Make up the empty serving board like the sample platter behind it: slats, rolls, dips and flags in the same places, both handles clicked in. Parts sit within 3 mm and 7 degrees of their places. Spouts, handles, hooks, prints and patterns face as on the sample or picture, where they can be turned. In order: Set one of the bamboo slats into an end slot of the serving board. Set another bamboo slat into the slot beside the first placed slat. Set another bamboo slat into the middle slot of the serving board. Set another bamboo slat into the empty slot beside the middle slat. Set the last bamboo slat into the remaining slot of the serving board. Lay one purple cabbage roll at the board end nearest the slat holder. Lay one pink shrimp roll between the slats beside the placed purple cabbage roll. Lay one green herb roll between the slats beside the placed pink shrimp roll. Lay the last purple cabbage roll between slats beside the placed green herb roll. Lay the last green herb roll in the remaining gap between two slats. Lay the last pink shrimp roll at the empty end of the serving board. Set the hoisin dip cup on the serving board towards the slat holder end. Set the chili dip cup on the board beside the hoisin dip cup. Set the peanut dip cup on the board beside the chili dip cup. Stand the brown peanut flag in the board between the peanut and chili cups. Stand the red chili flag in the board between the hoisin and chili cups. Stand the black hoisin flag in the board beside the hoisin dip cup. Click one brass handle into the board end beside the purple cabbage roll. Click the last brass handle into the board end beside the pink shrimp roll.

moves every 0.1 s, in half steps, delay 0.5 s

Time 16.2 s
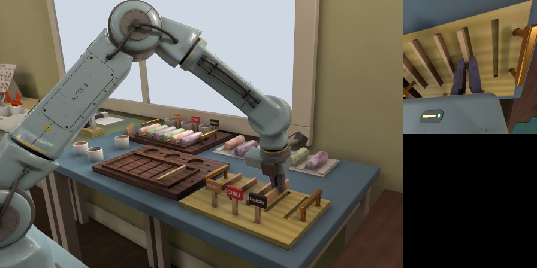C518 R540596431516596521575501434007e466501415

R414486557499498501500
R416490558
R413492561499498501500e441480510
R413494558497498503500e444484510
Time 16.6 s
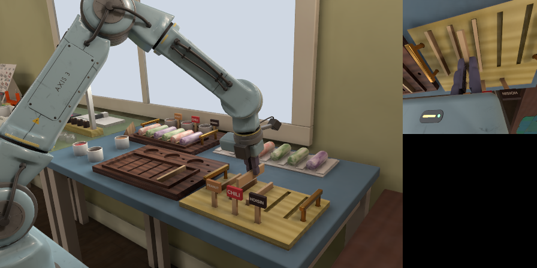C518 R524589441516597520575501434007e453493418

R414498557e444488513
R413502558499498501500e445492515
R411504560e448494517
R416508558499498501500e451498520
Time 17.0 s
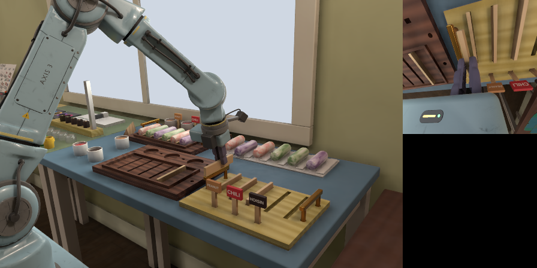C518 R502586456515597519576501435007e435486422

R416516558499498501500e454504523
R429524549e464508524
R443528537499498501500e474510525
R463528525e488510522
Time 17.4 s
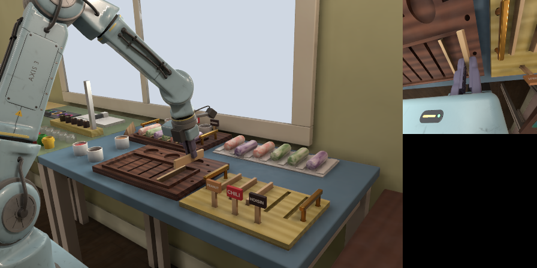C518 R485586466514597518577501436007e426485424

R481524512
R494514503
hold
hold
